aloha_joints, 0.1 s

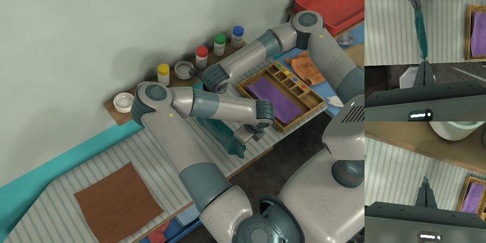R joints 93 21 -103 107 75 -81 81, 600 -60 176, 22 -8 -97, 11 -99 10, 2. L joints 96 2 -106 126 -108 78 -46, 410 -81 177, 22 -7 -97, 12 -99 9, 2. Torso joints 758. Base. Camera -20 516 1312, 45 -34 -82, -58 -81 2
[1.672, 0.039, -1.854, 2.193, -1.882, 1.357, -0.807, 0.01, 1.614, 0.368, -1.802, 1.869, 1.307, -1.420, 1.418, 0.01, 0.758, 0.000, 0.000, 0.000]

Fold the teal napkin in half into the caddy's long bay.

[1.670, 0.035, -1.853, 2.188, -1.883, 1.356, -0.807, 0.01, 1.616, 0.371, -1.803, 1.870, 1.307, -1.421, 1.413, 0.01, 0.758, 0.000, 0.000, 0.000]
